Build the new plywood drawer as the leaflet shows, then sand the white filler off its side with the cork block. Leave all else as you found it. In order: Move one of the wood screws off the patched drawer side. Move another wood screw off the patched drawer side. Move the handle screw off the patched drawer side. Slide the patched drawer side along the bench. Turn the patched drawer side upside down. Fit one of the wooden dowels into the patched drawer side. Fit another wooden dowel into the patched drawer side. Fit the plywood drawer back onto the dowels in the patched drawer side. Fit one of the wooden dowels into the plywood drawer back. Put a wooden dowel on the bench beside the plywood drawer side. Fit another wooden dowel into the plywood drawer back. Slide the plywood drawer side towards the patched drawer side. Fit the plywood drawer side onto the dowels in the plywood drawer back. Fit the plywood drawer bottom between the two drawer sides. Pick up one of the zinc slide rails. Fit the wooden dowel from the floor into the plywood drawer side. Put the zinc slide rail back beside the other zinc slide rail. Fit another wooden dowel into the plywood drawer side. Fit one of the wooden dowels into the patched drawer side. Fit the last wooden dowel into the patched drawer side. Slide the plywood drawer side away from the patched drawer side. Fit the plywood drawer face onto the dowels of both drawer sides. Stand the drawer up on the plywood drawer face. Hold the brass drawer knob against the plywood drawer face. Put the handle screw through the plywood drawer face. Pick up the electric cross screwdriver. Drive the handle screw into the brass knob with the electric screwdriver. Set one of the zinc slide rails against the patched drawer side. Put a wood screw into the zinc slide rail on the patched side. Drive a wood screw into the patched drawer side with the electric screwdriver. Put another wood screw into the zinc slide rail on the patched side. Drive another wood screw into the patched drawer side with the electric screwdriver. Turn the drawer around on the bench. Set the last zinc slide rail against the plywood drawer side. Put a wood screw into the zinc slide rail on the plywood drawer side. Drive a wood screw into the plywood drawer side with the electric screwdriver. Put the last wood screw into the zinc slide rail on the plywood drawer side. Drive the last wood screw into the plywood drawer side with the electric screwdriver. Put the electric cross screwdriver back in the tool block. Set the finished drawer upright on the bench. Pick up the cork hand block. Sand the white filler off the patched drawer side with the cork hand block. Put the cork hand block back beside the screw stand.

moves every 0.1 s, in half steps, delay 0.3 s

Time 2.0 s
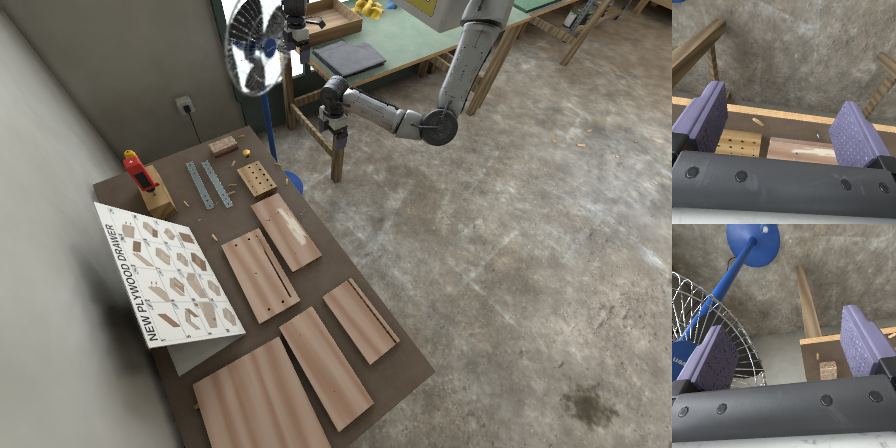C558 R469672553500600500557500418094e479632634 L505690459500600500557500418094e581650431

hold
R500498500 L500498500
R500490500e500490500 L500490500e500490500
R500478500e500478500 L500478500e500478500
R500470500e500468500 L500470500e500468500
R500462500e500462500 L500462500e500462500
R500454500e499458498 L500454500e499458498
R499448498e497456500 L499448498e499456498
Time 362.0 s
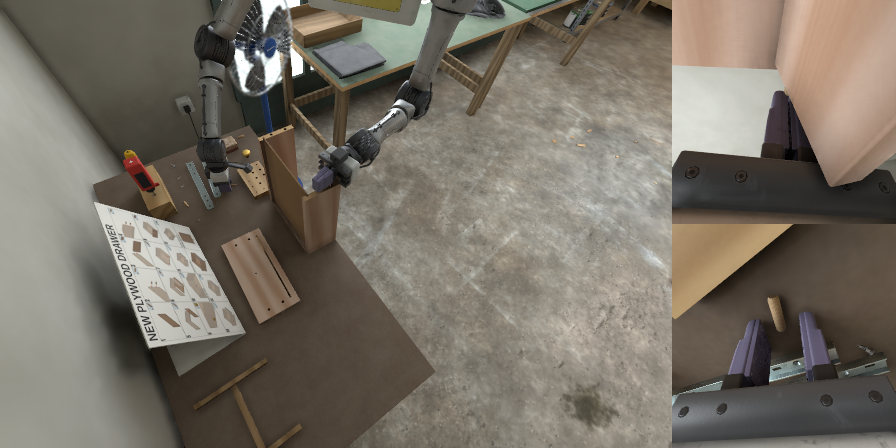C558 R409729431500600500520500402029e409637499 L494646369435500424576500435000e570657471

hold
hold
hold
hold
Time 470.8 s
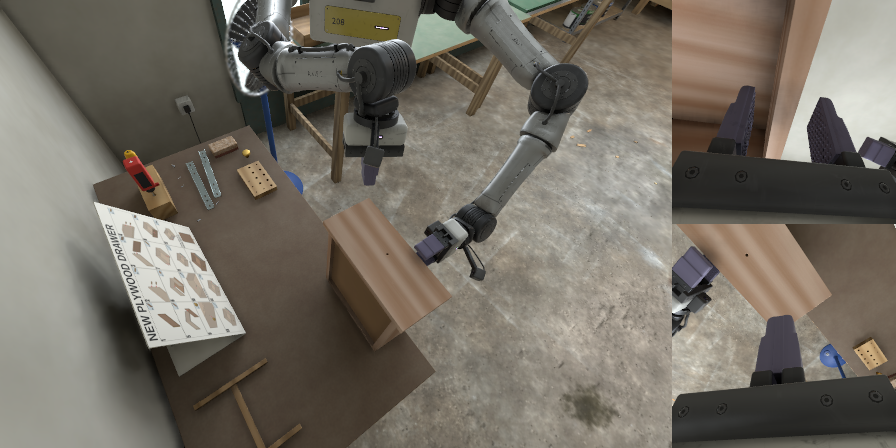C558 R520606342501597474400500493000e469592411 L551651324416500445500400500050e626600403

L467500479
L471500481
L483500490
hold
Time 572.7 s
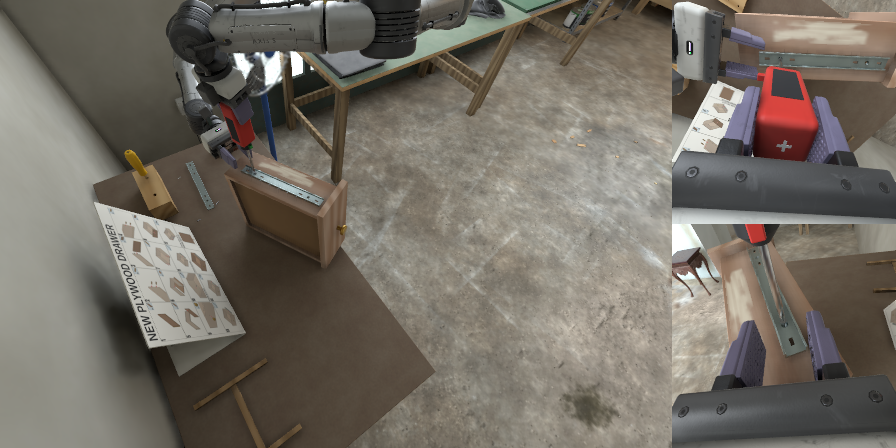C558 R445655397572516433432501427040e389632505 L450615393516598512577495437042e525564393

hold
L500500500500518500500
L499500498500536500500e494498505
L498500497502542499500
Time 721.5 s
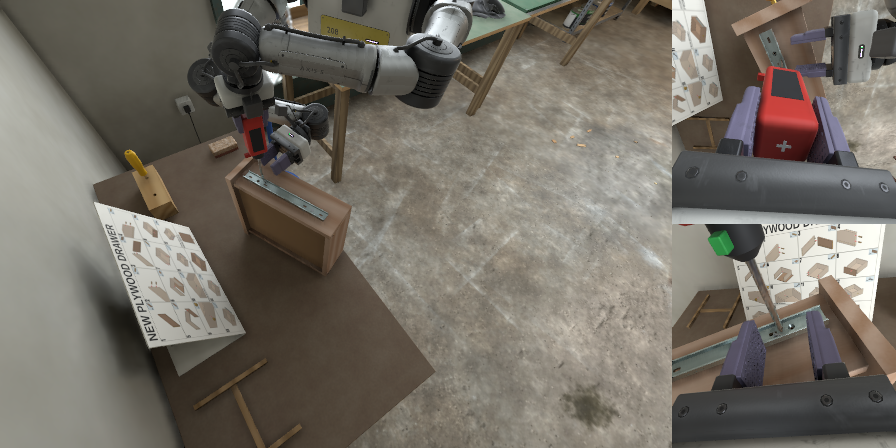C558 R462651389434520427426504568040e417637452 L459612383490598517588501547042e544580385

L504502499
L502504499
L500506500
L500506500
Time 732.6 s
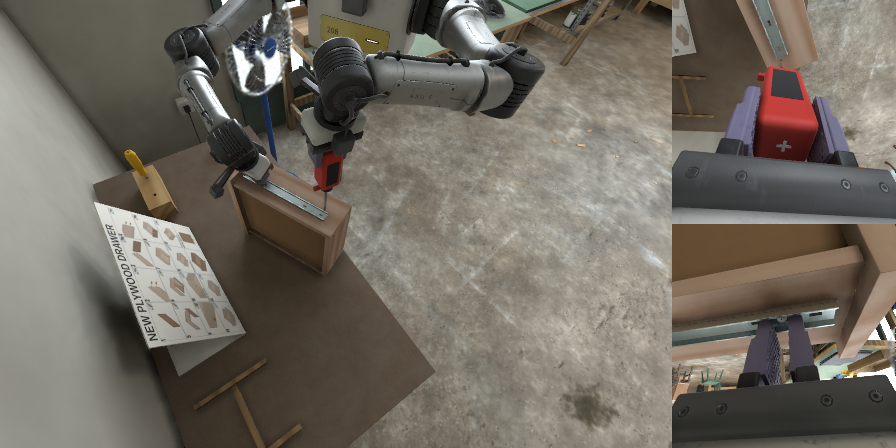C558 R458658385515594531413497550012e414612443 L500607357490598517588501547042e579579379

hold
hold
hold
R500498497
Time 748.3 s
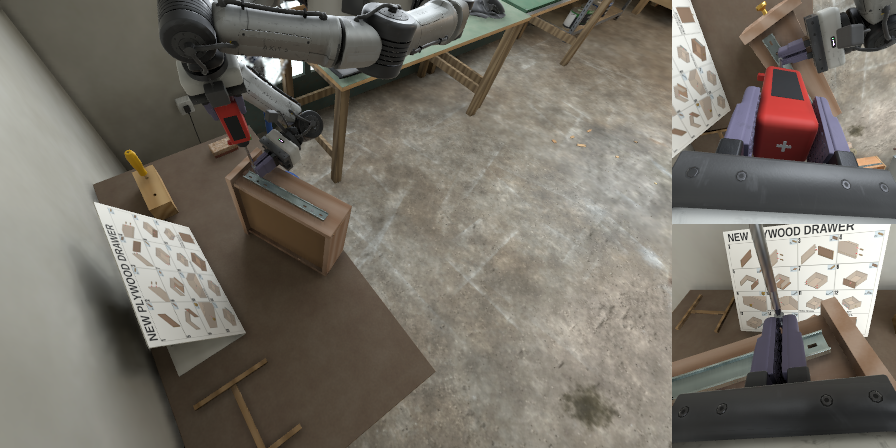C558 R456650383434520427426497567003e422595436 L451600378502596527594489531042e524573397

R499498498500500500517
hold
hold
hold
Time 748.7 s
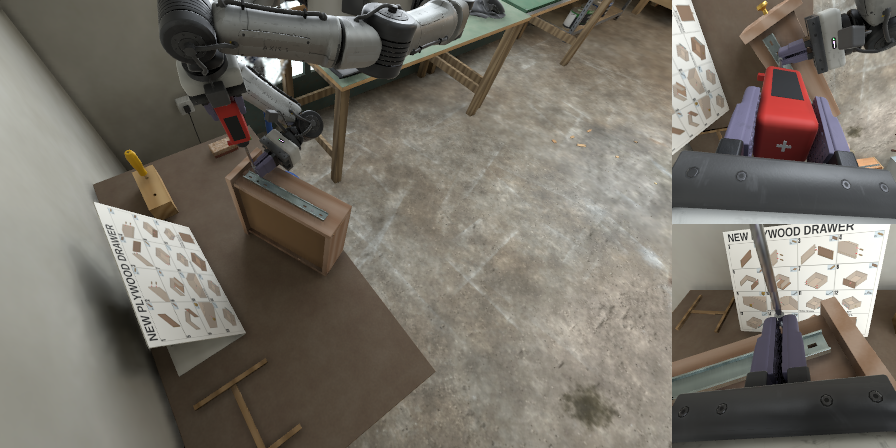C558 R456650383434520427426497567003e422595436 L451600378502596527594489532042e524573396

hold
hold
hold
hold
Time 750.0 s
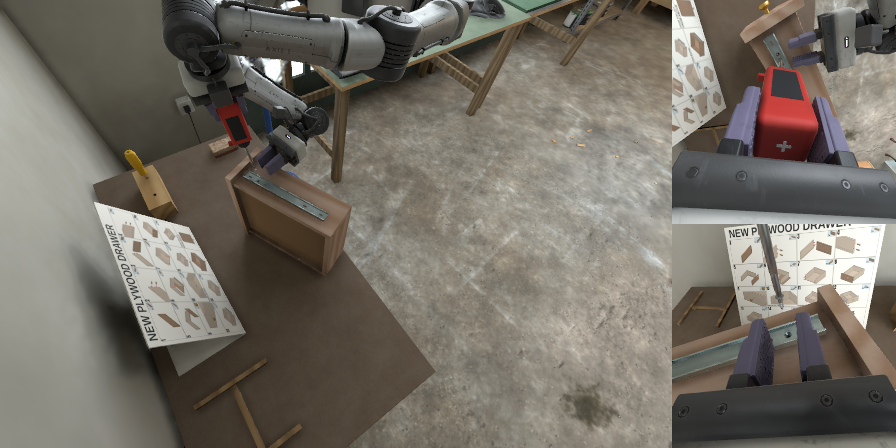C558 R460651387434520427425497567023e423596435 L452601379501596527593489536042e526574395

L510510507492464503500
L509512508494464502500e534496485
L506510508494464502500e532494489
L506510508494466502500e526494491
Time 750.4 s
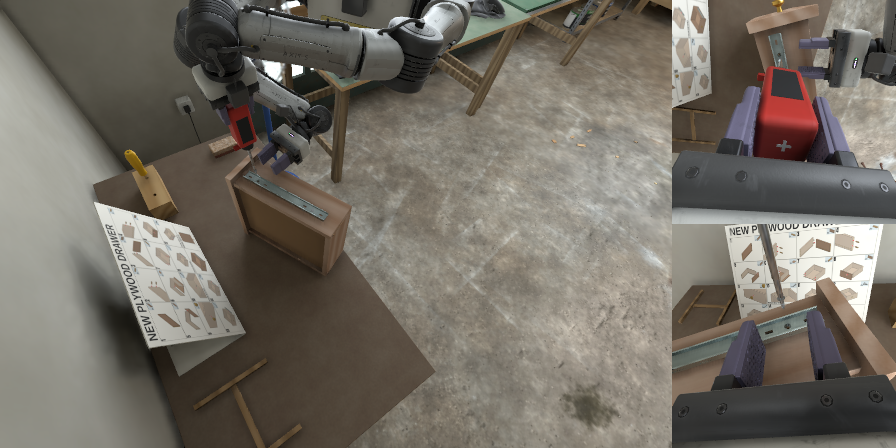C558 R462651389434520427426497567040e424597434 L454604381491598520578495563042e535575389

L506510508494470502500
L504512505497482502500
L503512500
L502508499
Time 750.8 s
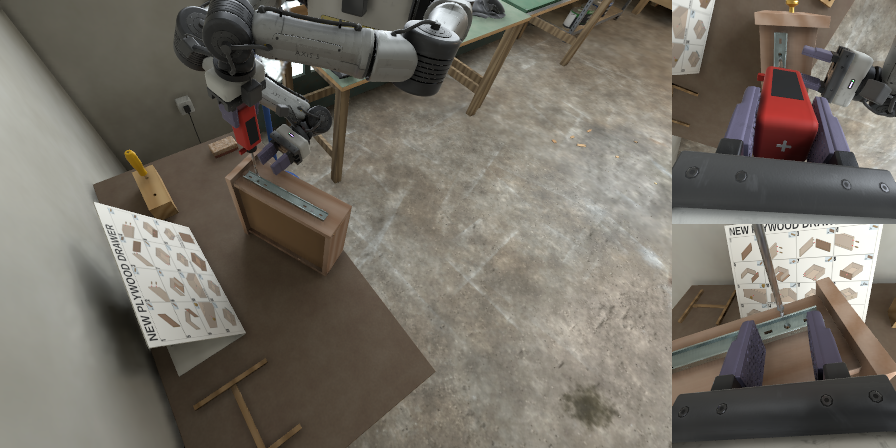C558 R462651389434520427426497567040e424597434 L455607382485598512559499581042e542575387

L500500500500500500500
hold
hold
L497500500
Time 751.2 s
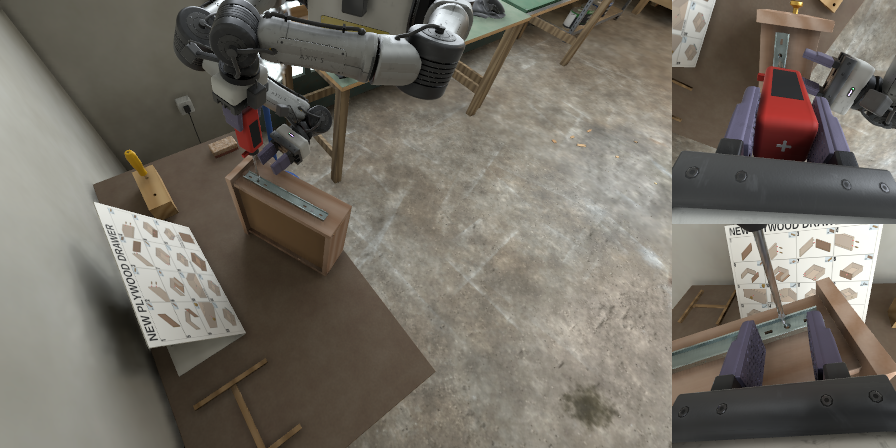C558 R462651389434520427426497567040e424597434 L456609383484598510554500584042e544576386

L496504501
L496506501
L497506500
hold
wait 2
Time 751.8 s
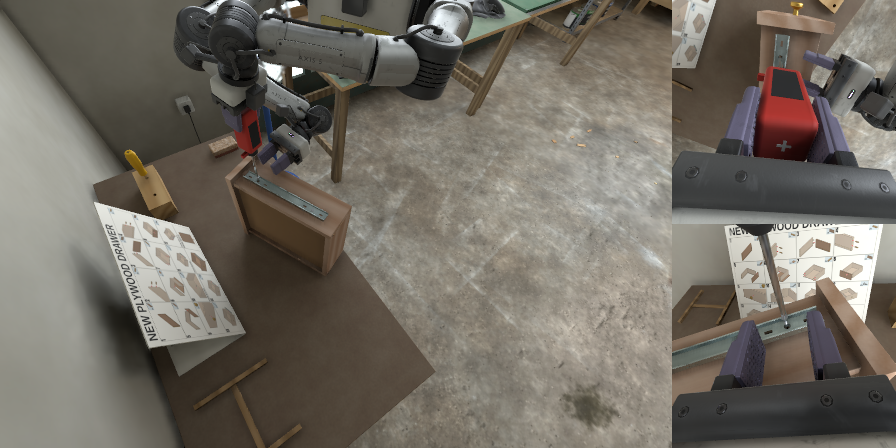C558 R462651389434520427426497567040e424597434 L455610383484598510555500584042e543576386

L502500499
L503500500
L503502500
L500502500
hold
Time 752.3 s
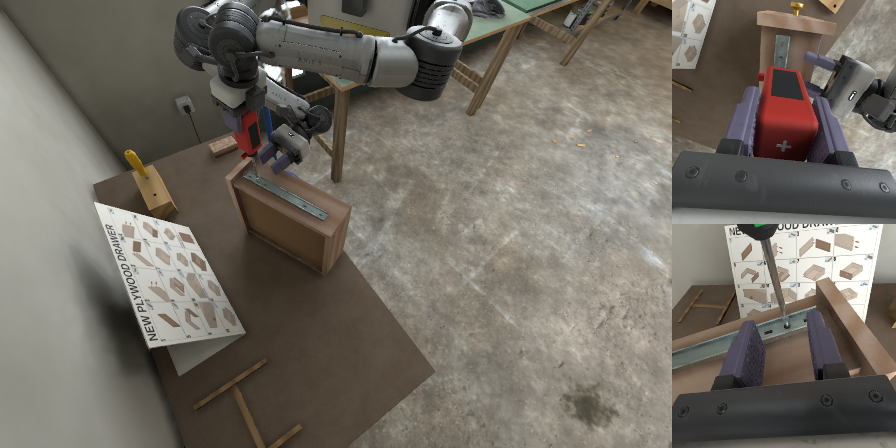C558 R462651389434520427426497567040e424597434 L455611383484598510555500584042e543576386

hold
hold
hold
L500496500
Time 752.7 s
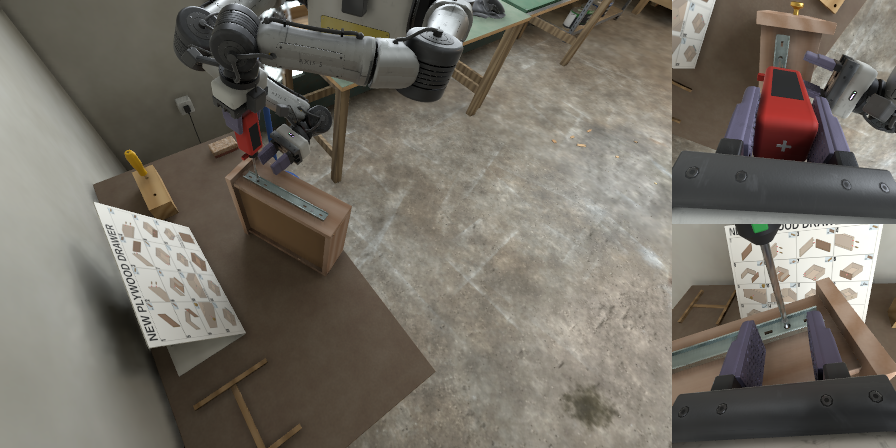C558 R462651389434520427426497567040e424597434 L455611383484598510555500584042e544577386

hold
hold
L498498501
hold
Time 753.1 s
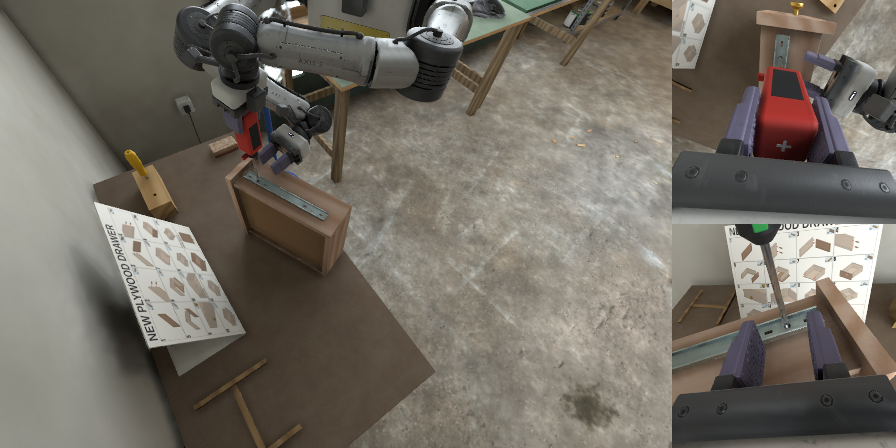C558 R462651389434520427426497567040e424597434 L455611383484598510555500584042e544577386

hold
hold
hold
hold
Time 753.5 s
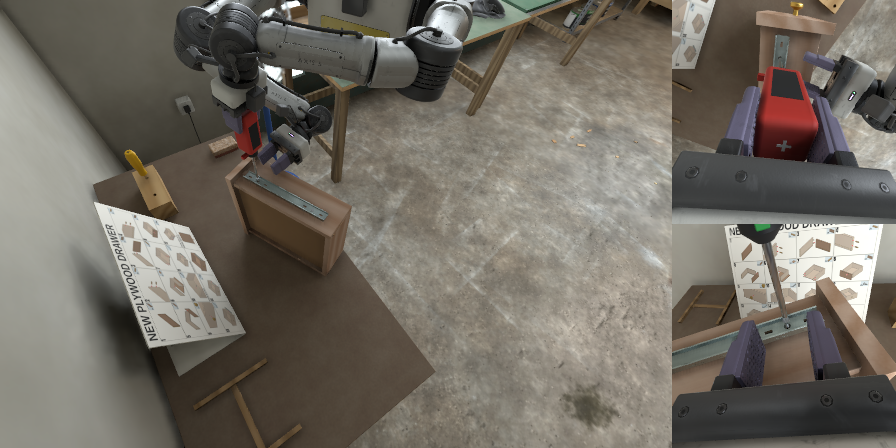C558 R462651389434520427426497567040e424597434 L455611383484598510555500584042e543577386

L499500498
L499502498
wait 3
L500500500500506500500
L503502500500516500500
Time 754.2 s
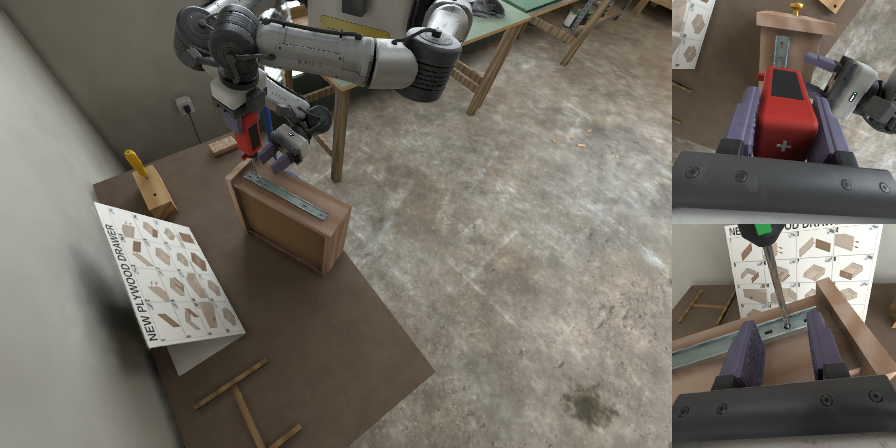C558 R462651389434520427426497567040e424597434 L455612383484598510555500584042e543577386

L503500500498530501500
L503500500498538501500
L501500502500526500500
L500500500500510500500
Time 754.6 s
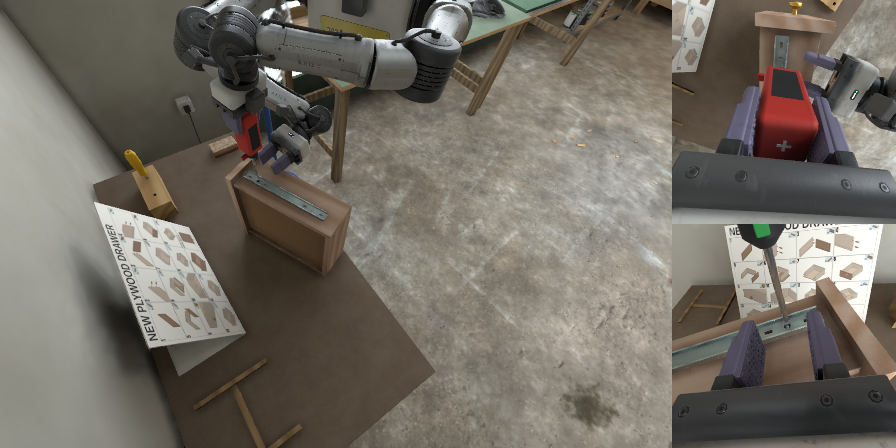C558 R462651389434520427426497567040e424597434 L455612383484598511559500581042e543577386

hold
L500500500
L500500500500506500500
L501500502498534501500
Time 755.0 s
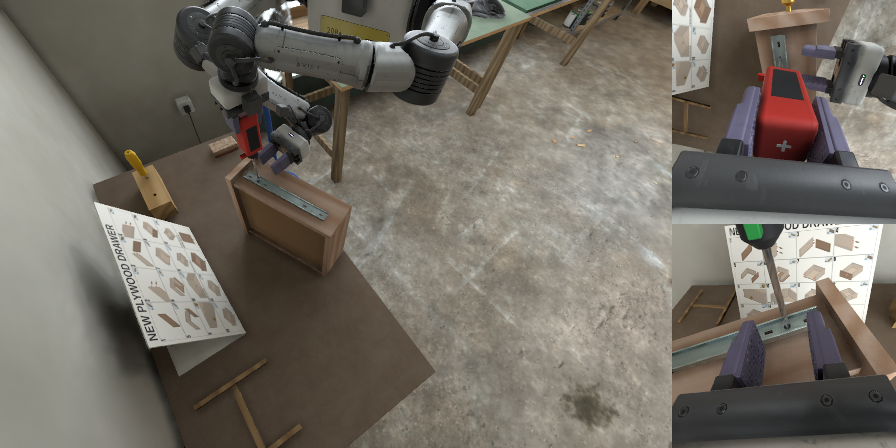C558 R462651389434520427426497567040e424597434 L456612383486598513573501568042e542579386

L502500503497560500500e486502505
L501500502497548500500
hold
L502500499500502500500
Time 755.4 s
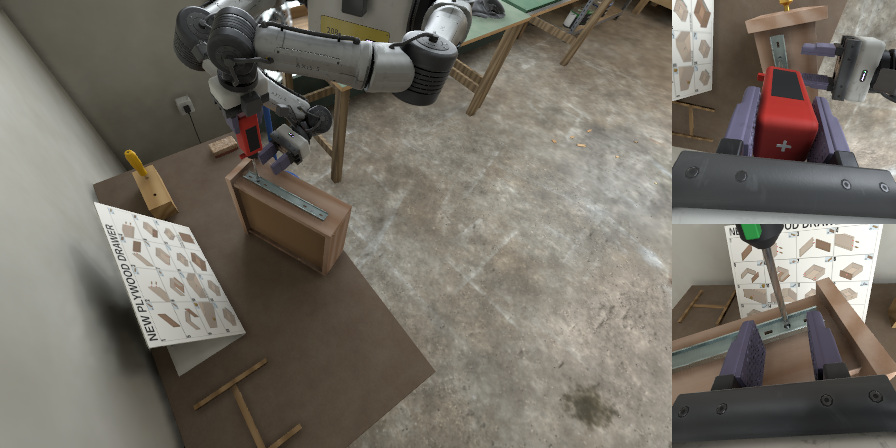C558 R462651389434520427426497567040e424597434 L456612383487598514580502560042e542579386

hold
hold
L503500500497540500500
L504500499497572500500
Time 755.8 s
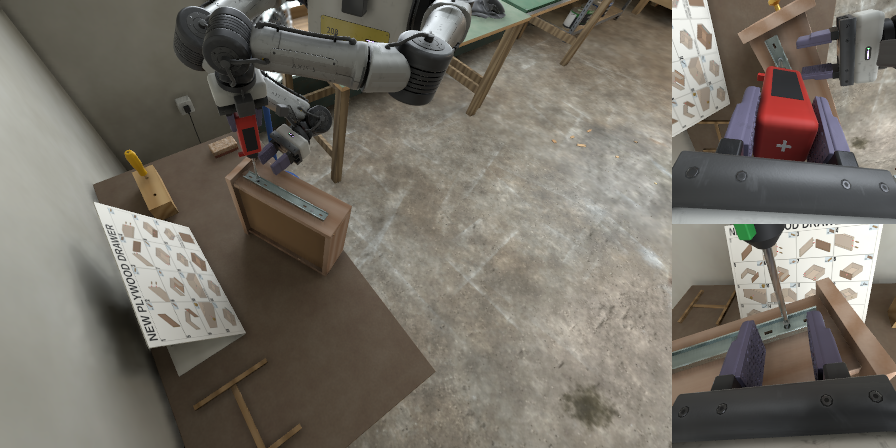C558 R462651389434520427426497567040e424597434 L456612384491598516590502543042e540579386

L502500499497554500500
L502500499
hold
hold
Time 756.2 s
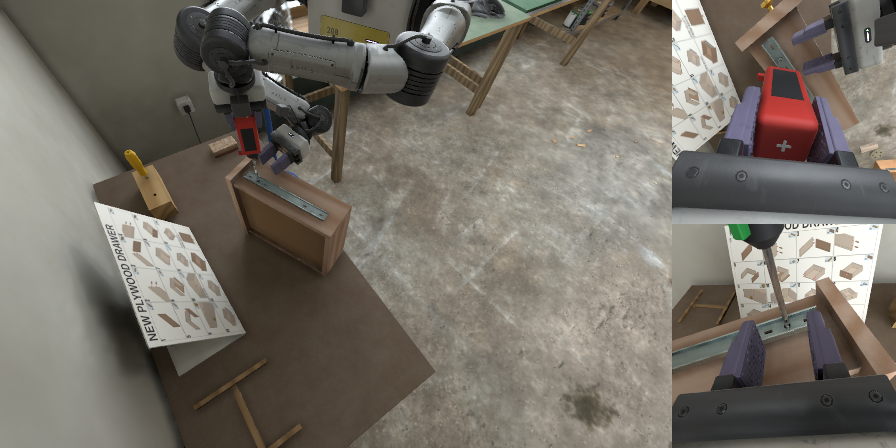C558 R462651389434520427426497567040e424597434 L456612384494598518598502517042e539580387

L503500498499512498500
L505500496497522500500e498494501
L505500496497518500500
L503500498
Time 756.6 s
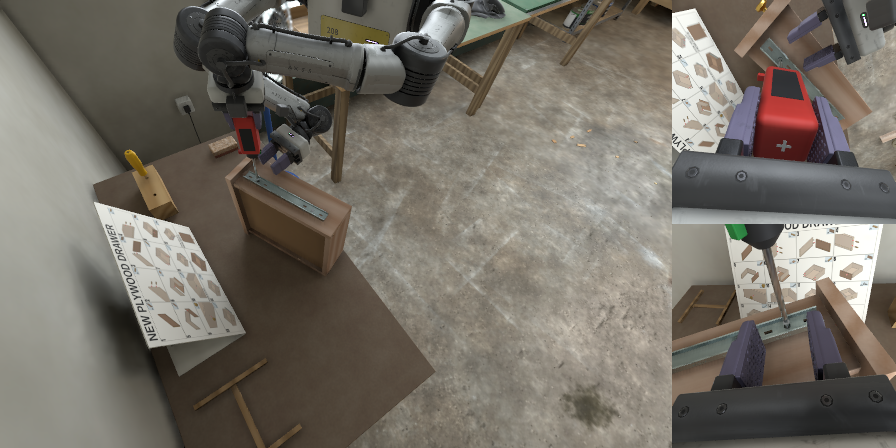C558 R462651389434520427426497567040e424597434 L457612384496598518600503509042e538580387

hold
hold
L500502500
L498502501
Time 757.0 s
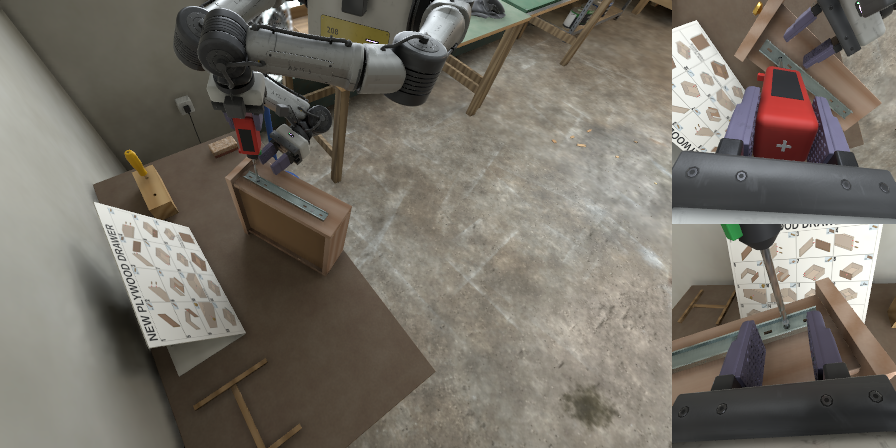C558 R462651389434520427426497567040e424597434 L457612384497598518600504498042e538580387

L498506501
L498508501
L500510500
L500512500
L500514500
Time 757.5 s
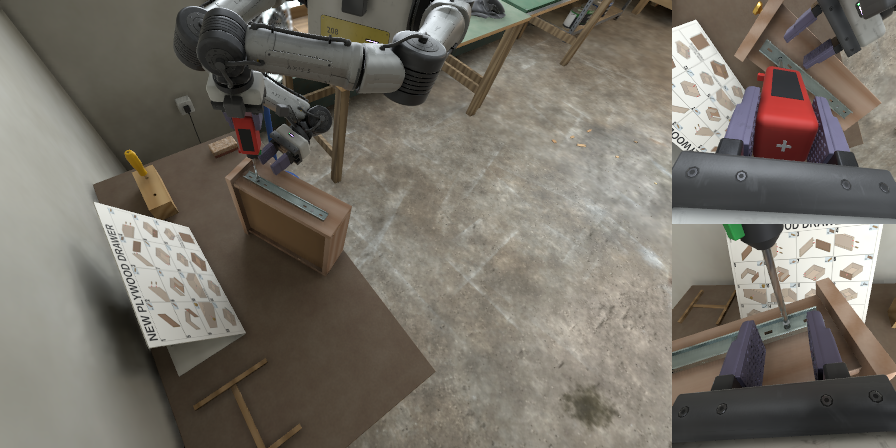C558 R462651389434520427426497567040e424597434 L457612384497598518600503498042e538580387

L500516500
hold
L501518502
L501518502
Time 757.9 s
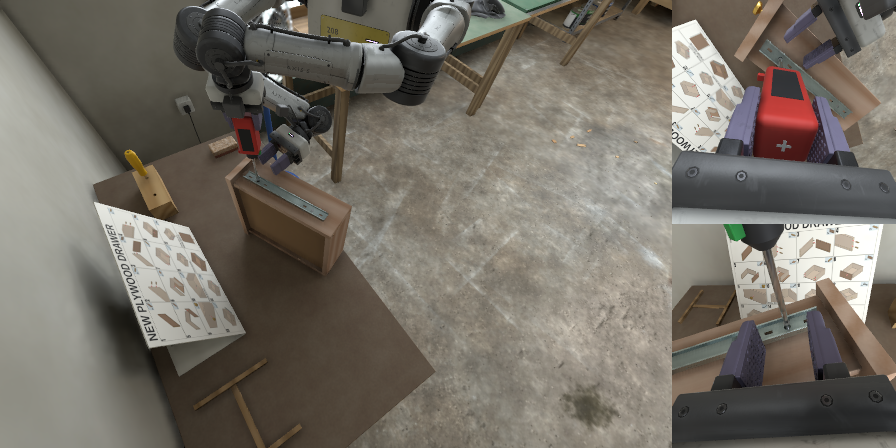C558 R462651389434520427426497567040e424597434 L457612384498598518600503499042e538580387

L500520500
hold
hold
L501518502
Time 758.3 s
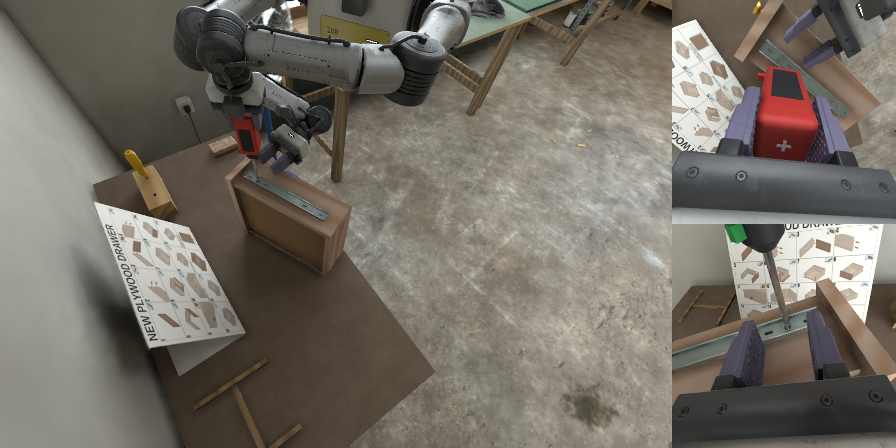C558 R462651389434520427426497567040e424597434 L457612384498598518600503499042e538580387

L501518502
hold
L500518500
L500518500
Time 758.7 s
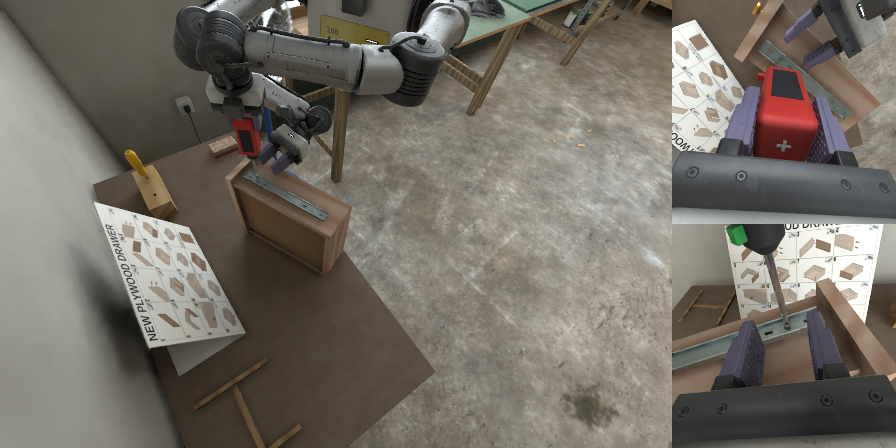C558 R462651389434520427426497567040e424597434 L457613384498598518600503499042e538581387

hold
L501518502
L501518502
hold
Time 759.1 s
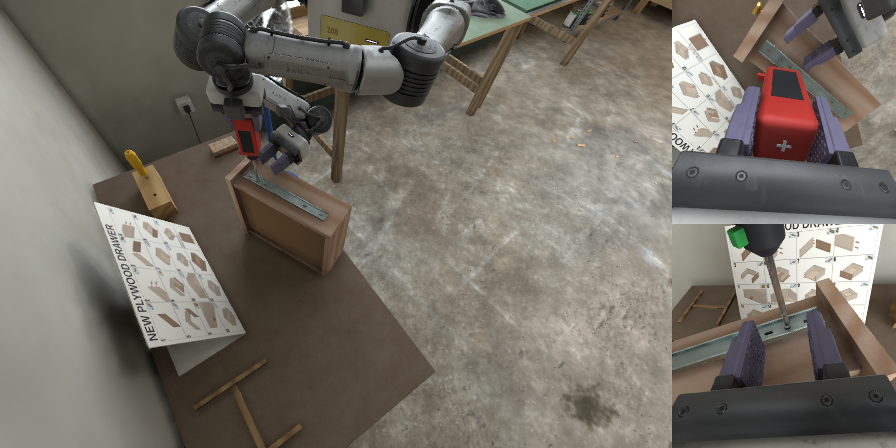C558 R462651389434520427426497567040e424597434 L457613384498598518600503499042e538581387

L500518500
hold
L501520502
hold
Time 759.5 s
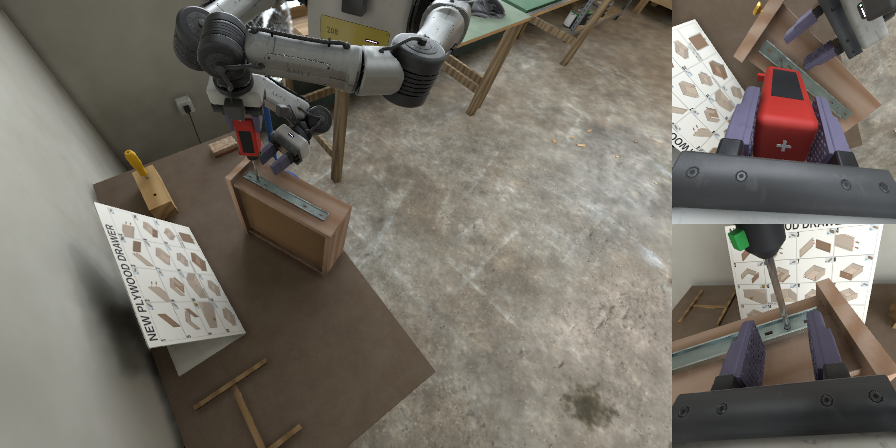C558 R462651389434520427426497567040e424597434 L457613384497598518600503499042e538581387

hold
hold
L500520500
hold
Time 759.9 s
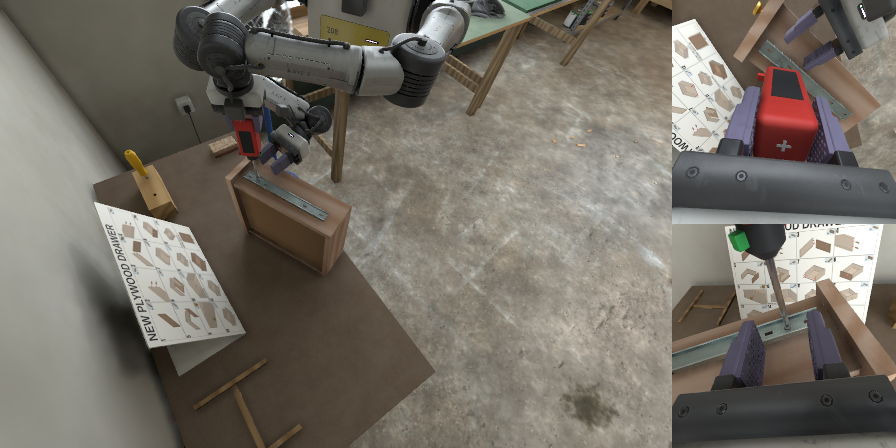C558 R462651389434520427426497567040e424597434 L457613384497598518600503500042e538581387

L501520502
hold
hold
hold
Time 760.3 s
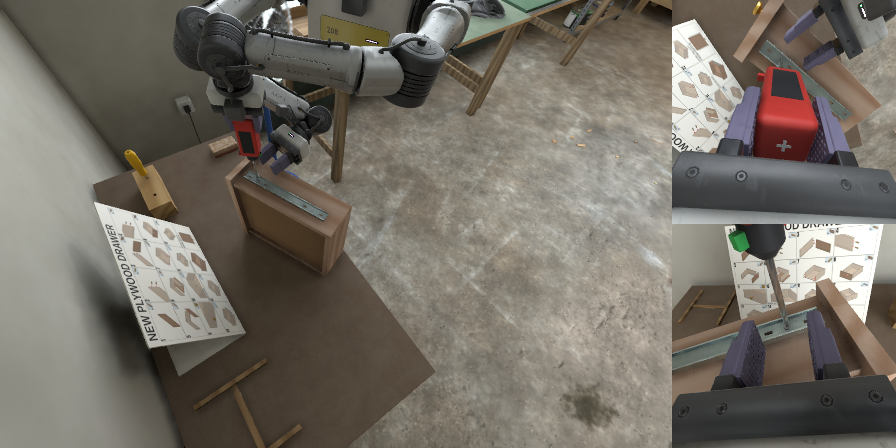C558 R462651389434520427426497567040e424597434 L457614384497598519600503499042e538581387

hold
hold
hold
L500520500
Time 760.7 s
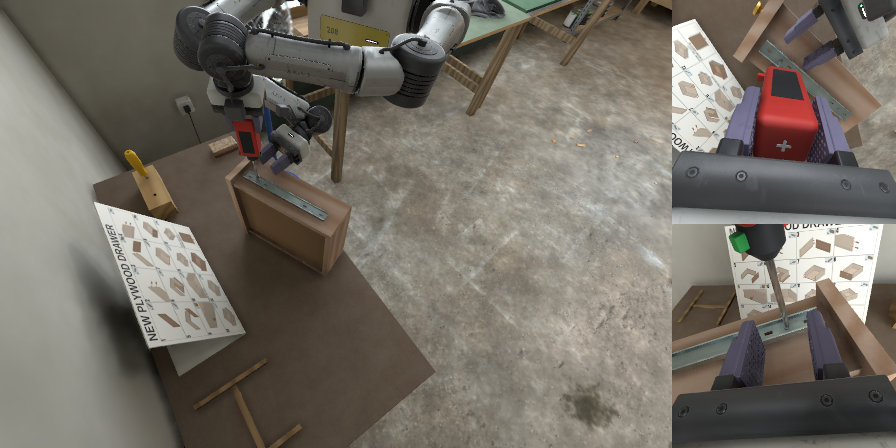C558 R462651389434520427426497567040e424597434 L457614384497598518600503499042e538581387

hold
L501520502
L501522502
hold
